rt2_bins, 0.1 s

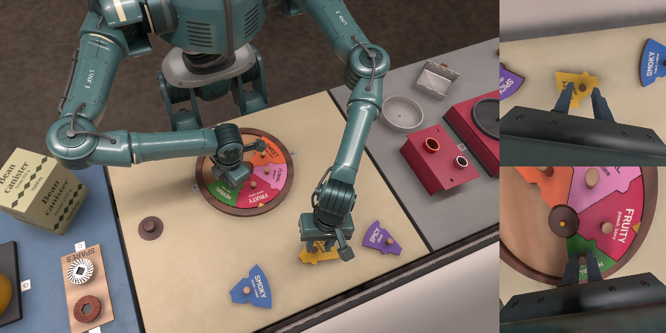R 376 -89 34, 2 0 -100, 96 28 1, 14. L 629 44 64, 20 -7 -98, -35 -94 -1, 34. Base. Camera 753 -209 871, -42 20 -88, 38 93 3

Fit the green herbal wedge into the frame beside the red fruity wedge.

0 128 128 128 128 128 128 255 128 128 128 128 128 128 176 128 128 128
